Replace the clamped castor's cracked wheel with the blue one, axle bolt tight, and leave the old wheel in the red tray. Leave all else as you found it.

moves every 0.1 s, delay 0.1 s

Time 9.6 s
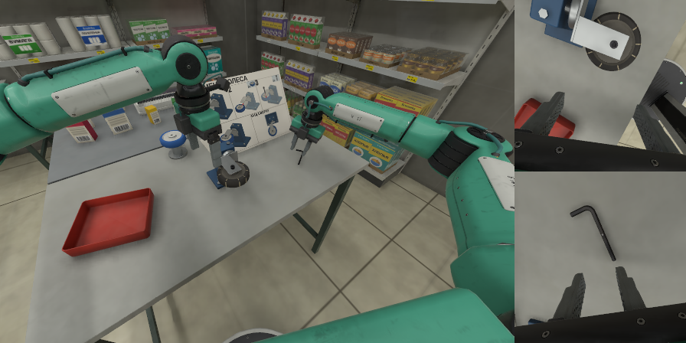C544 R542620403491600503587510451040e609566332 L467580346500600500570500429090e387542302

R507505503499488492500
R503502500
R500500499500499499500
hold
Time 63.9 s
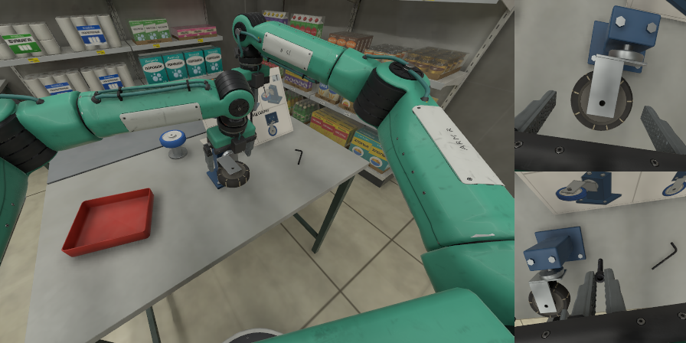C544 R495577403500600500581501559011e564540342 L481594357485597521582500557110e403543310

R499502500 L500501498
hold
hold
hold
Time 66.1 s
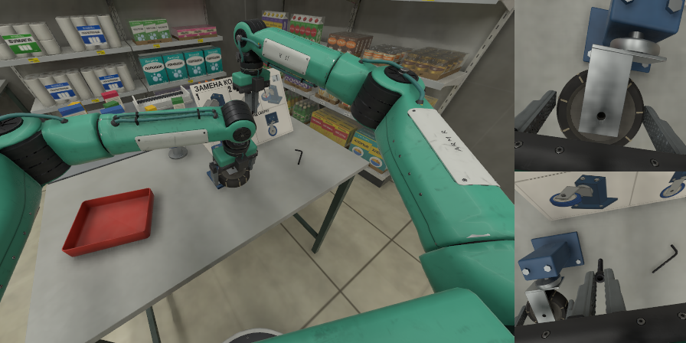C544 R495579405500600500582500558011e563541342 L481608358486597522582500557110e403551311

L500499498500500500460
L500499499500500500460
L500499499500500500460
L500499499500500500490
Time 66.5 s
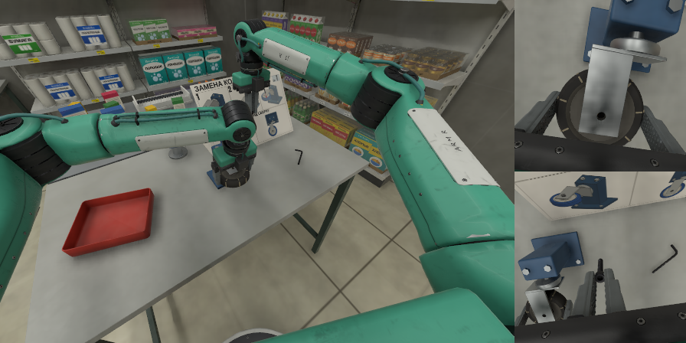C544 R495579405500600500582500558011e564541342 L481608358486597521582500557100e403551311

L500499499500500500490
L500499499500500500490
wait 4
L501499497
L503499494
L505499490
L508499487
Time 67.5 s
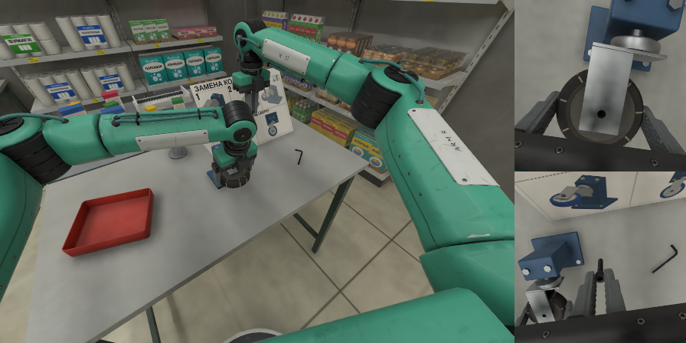C544 R495579405500600500582500558011e563541342 L482608357486597521582500557100e403551311

L511499483
L514499479
L516499475
L517498473e510496503
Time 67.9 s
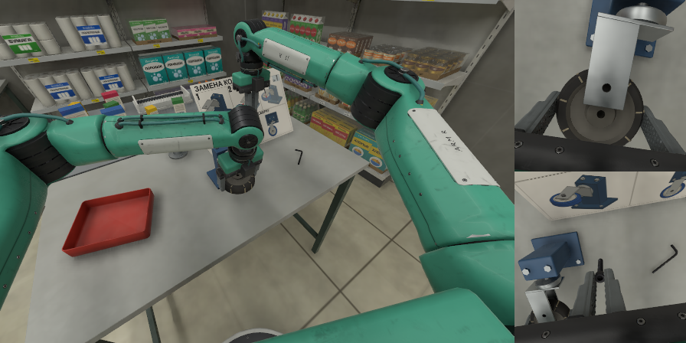C544 R495579405500600500582500558011e563541342 L486608350486597521582500557100e406551312

L516494476e511495503
L513488481
L508480488
L503472493
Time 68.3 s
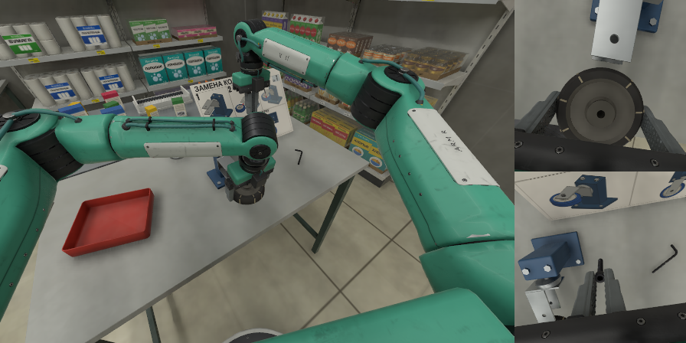C544 R495579405500600500582500558011e563541342 L493606341486597521582500557100e410549313

L501467497
L500465498
L499466499
L497468499
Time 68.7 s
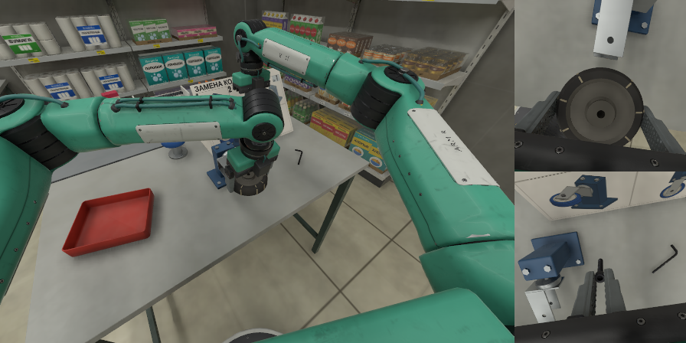C544 R495579405500600500582500558011e563541342 L494593339486597521582500557100e411543313

L489476498500501500500e490487494
L477486497
L462499496500502500500
L450510495500504500500
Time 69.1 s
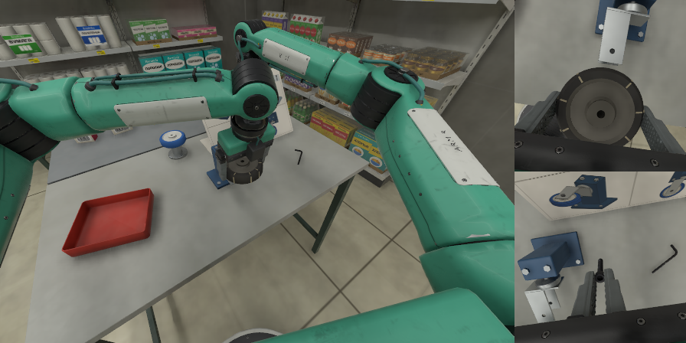C544 R495579405500600500582500558011e563541342 L489583339486597521583500556100e406537310

L444516495500504500500
L443517494500504500500e447515473
L444516494500504501500e448514469
L444516493500504501500e452515466
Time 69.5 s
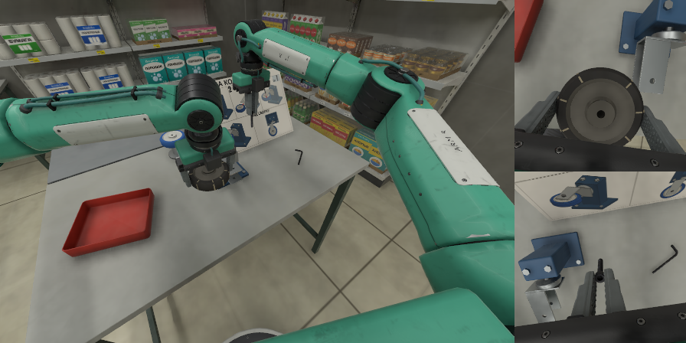C544 R495579405500600500582500558011e564541342 L464590336488597523587499550100e379544297

L444517494500504500500e454515462
L444517494500504500500
L444517494500504500500
L444517494500504501500
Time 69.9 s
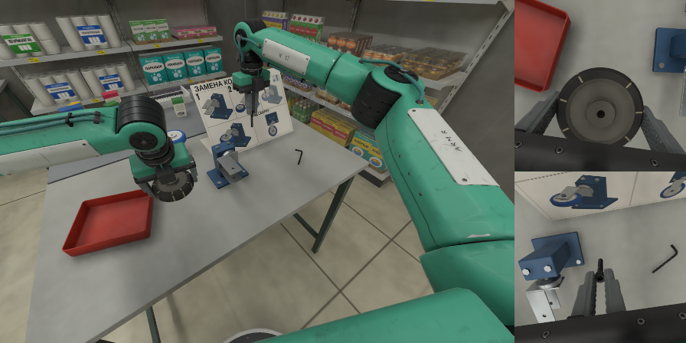C544 R495579405500600500582500558011e564541342 L442597335489597524589499545100e364549284

L444517494499504501500
L444516495500504500500
L445516495500504500500e475510452
L446516494500504500500e480506454
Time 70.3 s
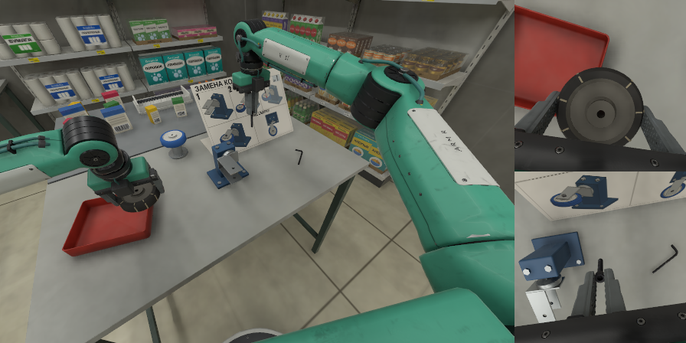C544 R495579405500600500582500558011e564541342 L415606332491597524592499539100e347557258

L452516495500503501500
L459516496500502501500
L474513497
L488509498500501500500
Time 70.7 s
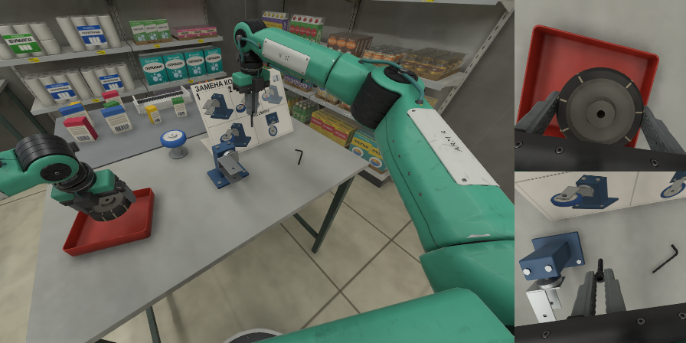C544 R495579405500600500582500558011e564541343 L397613331491597524594500535100e343559245

L497503499
hold
hold
hold
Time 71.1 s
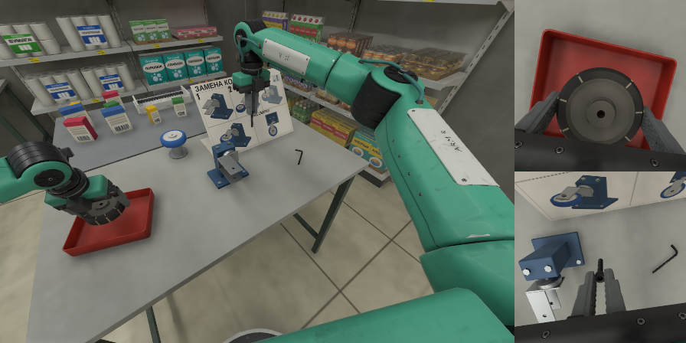C544 R495579405500600500582500558011e564541343 L393616330492597524594500534100e342560242

hold
R501499499
L503498500
hold
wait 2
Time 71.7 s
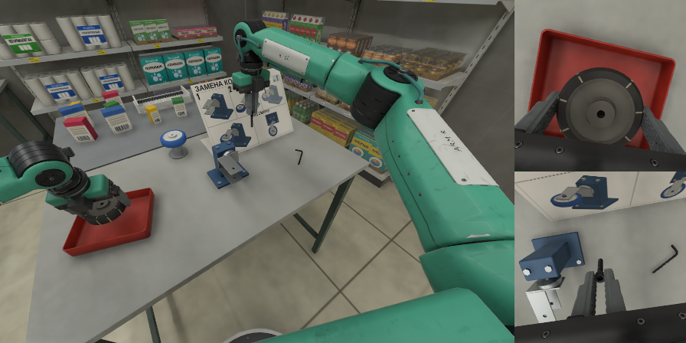C544 R495579405500600500582500558011e564541343 L393616331491597524594500534100e342560243

L501505499
L501513499
L501520499
L501522500
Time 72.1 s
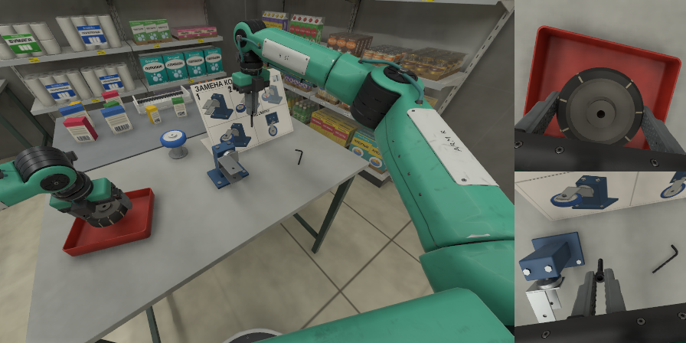C544 R495579406500600500582500558011e564541343 L393620331492597524594500534100e342561243

L501520500
L501514499
L502509498
L501505499500500500511
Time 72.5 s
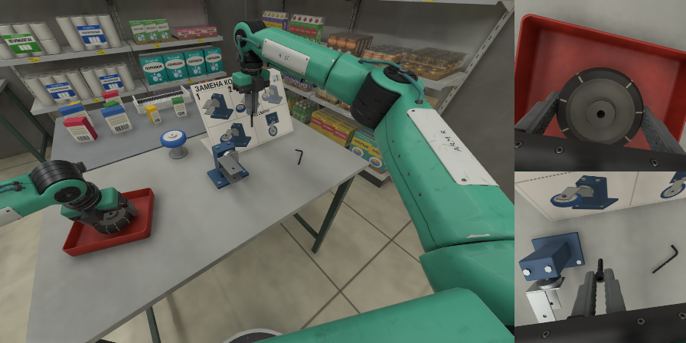C544 R495579405500600500582500558011e564541343 L393628331491597524594500534100e342564243

hold
hold
L501499499
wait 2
L501492499
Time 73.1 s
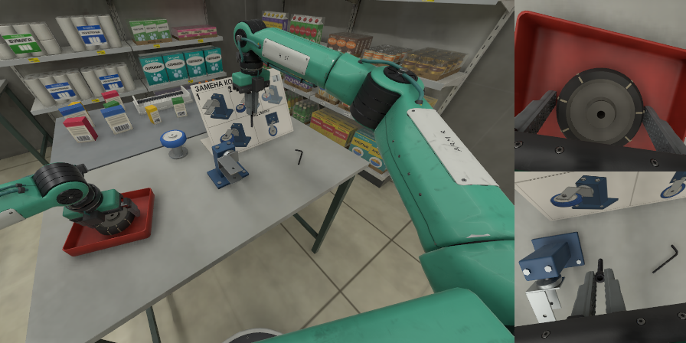C544 R495579406500600500582500558011e564541343 L393629331492597524594500534110e342565244

L501484500
L502474503e500489504
L504466509500499500500
L507465522500498500500
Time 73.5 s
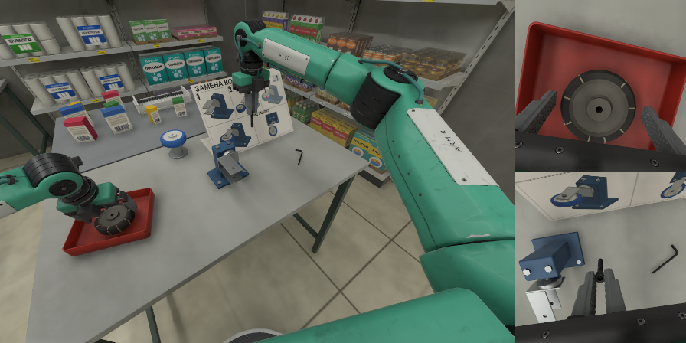C544 R495579406500600500582500558011e564541343 L394619333492597524594500534110e343561245

L510469536500497500500
L513473546500496500500
L515476551500495501500
L515478554501495501500e526489550
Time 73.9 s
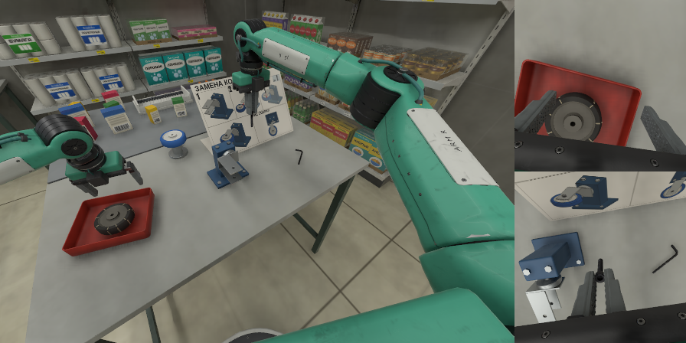C544 R495579406500600500582500558011e564541343 L397609348491597523592500539110e347558257

L515480555501495500500e529489548
L515483555501495500500e534491549
L516486556501495501500
L516489558501495501500
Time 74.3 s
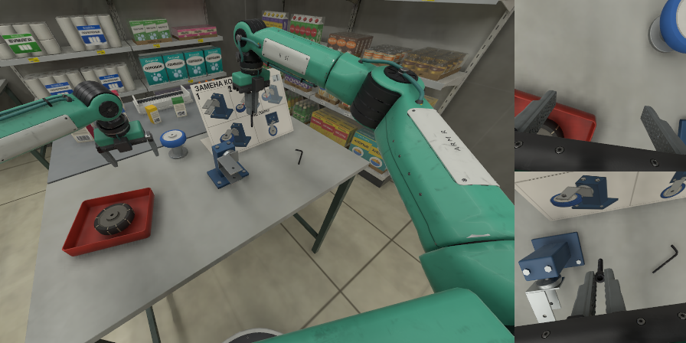C544 R495579405500600500582500558011e564541342 L404600376489597522589500547110e363553283

L516492559501495501500
L516496558501495501500
L516498558501495501500e560500543
L514502553501495501500e563500538
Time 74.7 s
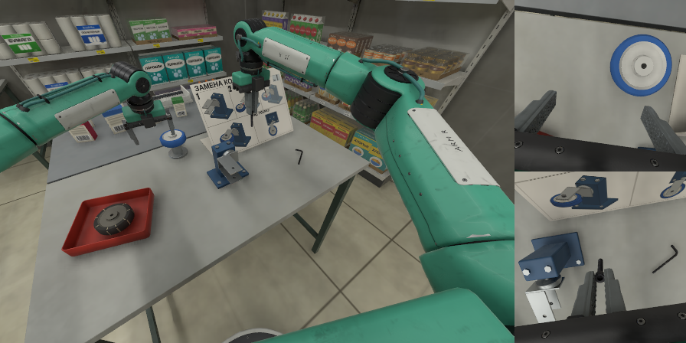C544 R495579405500600500582500558011e564541342 L411599401487597521585500553110e385553302

L511505544502496501500
L507507528502497501500
L503506513
L499504503
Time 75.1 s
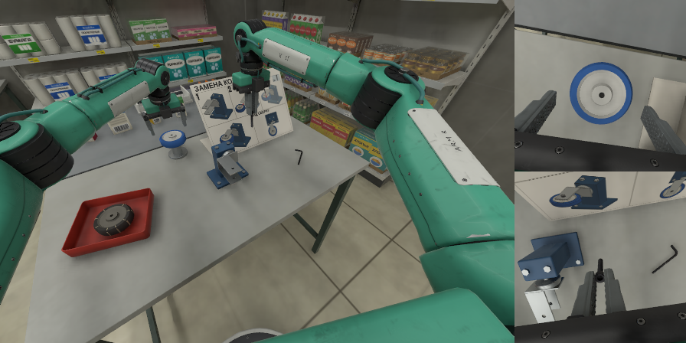C544 R495579405500600500582500558011e563541342 L414601414485597521582500557110e403554311

hold
hold
L500499499
hold
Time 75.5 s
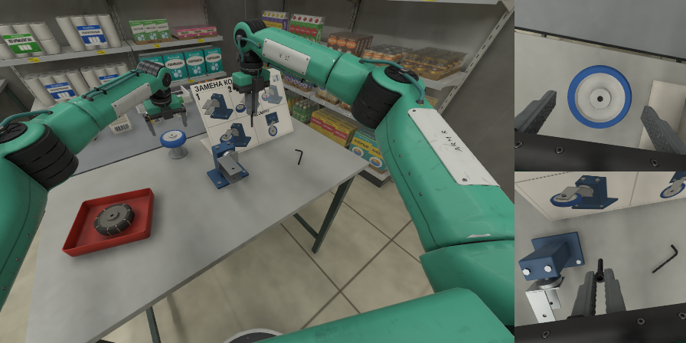C544 R495579405500600500582500558011e564541342 L414602415485596521582500557110e403554311

hold
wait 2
L499499498
L499499497
hold
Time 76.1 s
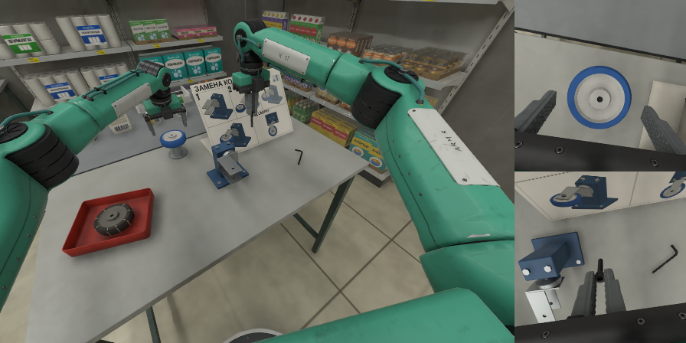C544 R495579405500600500582500558011e564541342 L414602415485596522582500557110e403554311

L500499498
hold
hold
L500504500
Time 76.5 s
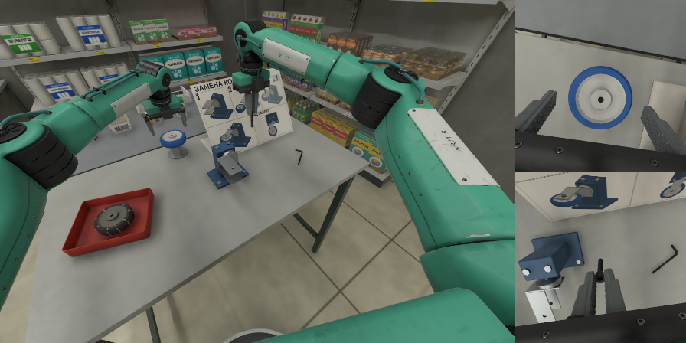C544 R495579405500600500582500558011e564541342 L414602415485596522582500557110e403554311

L499509501
L499515501
L499517501
L500519500
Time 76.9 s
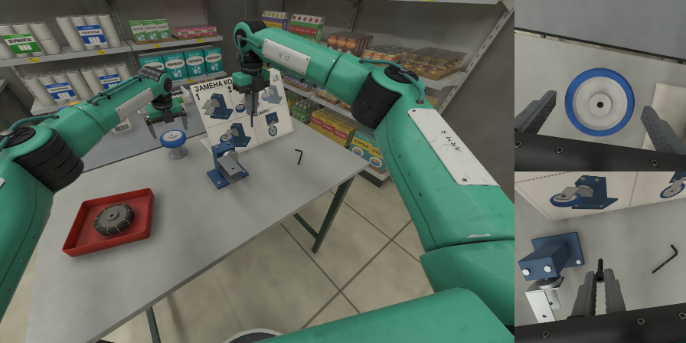C544 R495579405500600500582500558011e564541342 L413608416485597521582500557110e404558312

L500518498
L501514498
L500510498
L501505498
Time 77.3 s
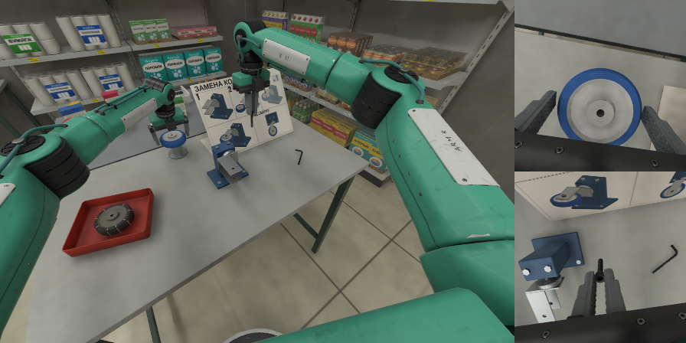C544 R495579405500600500582500558011e564541342 L413615416485596521582500557110e404561312

hold
hold
L500498498500500499460
L500498498500500499460
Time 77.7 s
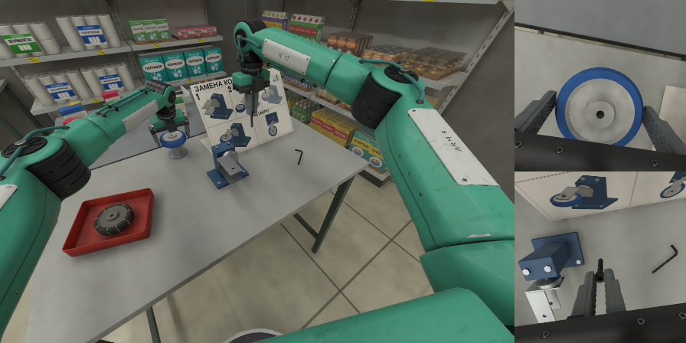C544 R495579405500600500582500558011e564541342 L413615416485597521582500557109e404562312

L500499498500500500460
L500499498500500500490
L500499498500500500490
L500499498500500500490
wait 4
L500495498
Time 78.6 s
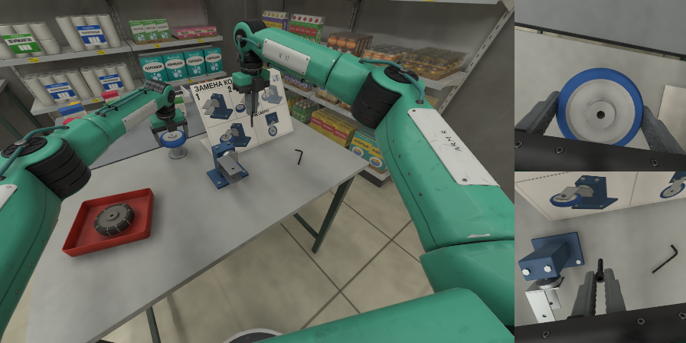C544 R495579405500600500582500558011e564541342 L413615416486597521582500557099e404562312

L501490497
L504481495
L508475491e498487499
L516468482e489483495
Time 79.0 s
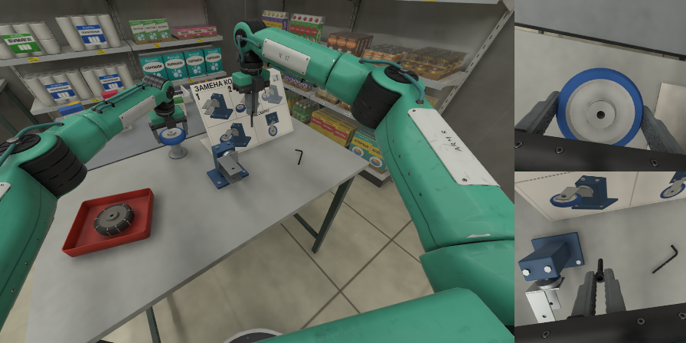C544 R495579405500600500582500558011e564541342 L415609415486597521582500557099e402558311

L525465473e485483494
L532464467e485483492
L536464465e490482494
L538465463e492482493
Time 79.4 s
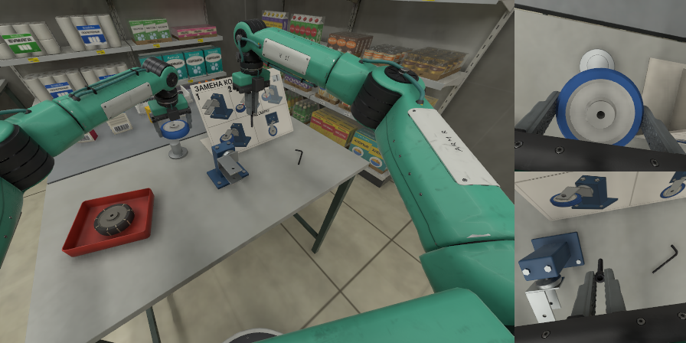C544 R495579405500600500582500558011e564541342 L425596404485596522582500557099e395552308

L538468462e496484496
L540471461e500487498
L541474460e503486499
L542477459
